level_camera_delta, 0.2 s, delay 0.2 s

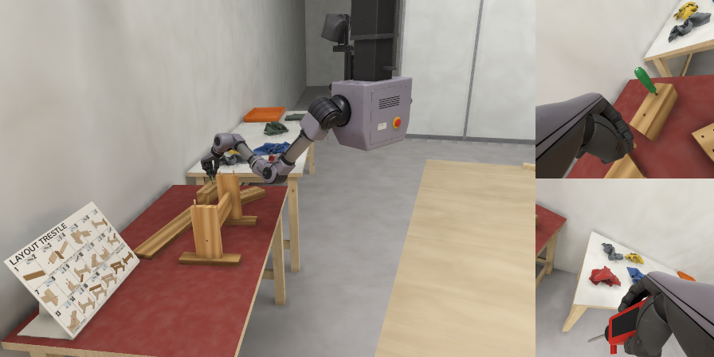R 334 469 2282, 0 100 0, -77 0 64, 31, tips -7 19 121, 22 61 123, 5 70 125, -13 77 122, -32 65 109. L -314 616 1789, -6 100 -1, 75 4 -66, 0, tips 15 -39 124, 21 -50 124, 5 -54 125, -12 -43 56, -28 -40 51. Base. Camera 801, -2 34 94, 100 6 0

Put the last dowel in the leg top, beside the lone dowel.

R500499500500500500485t518548484i498478489m501484494r503491498l507501500 L472478470499486500500t499497499i500500500m500505498r500501502l500501502 B500500500
